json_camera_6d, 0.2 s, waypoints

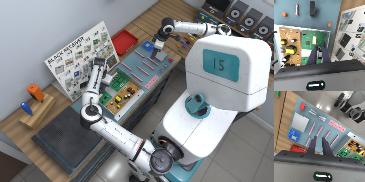R 103 -225 1253, -22 45 87, -31 81 -50, 24. L -217 -8 1197, -14 48 87, -91 -41 8, 19. Base. Camera 1109, 14 -48 -87
{"right": {"position": [0.103, -0.225, 1.253], "rotation": [0.924, 0.380, 0.033, -0.314, 0.807, -0.499], "gripper": 0.024}, "left": {"position": [-0.217, -0.008, 1.197], "rotation": [-0.398, 0.775, -0.491, -0.907, -0.412, 0.085], "gripper": 0.019}, "base": [0.000, 0.000, 0.000]}

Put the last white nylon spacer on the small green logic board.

{"right": {"position": [0.104, -0.225, 1.253], "rotation": [0.927, 0.373, 0.036, -0.307, 0.811, -0.499], "gripper": 0.024}, "left": {"position": [-0.212, -0.020, 1.170], "rotation": [-0.397, 0.775, -0.492, -0.908, -0.410, 0.088], "gripper": 0.019}, "base": [0.000, 0.001, 0.000]}
